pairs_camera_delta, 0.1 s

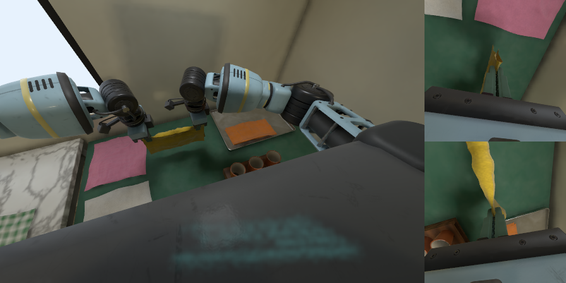R -60 -61 579, -4 47 88, -32 -84 43, 2. L -245 -14 545, -4 46 89, -31 -85 43, 2. Base. Camera 608, 0 -58 -81

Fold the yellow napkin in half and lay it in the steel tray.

R: position x=+0 y=-2 z=+1 rotation rx=+0.3 ry=-0.1 rz=+0.1 grip=-2 | L: position x=-1 y=-2 z=+1 rotation rx=+0.5 ry=+0.0 rz=+0.0 grip=-1 | base forward=+0 left=+0 turn_left=+0.0
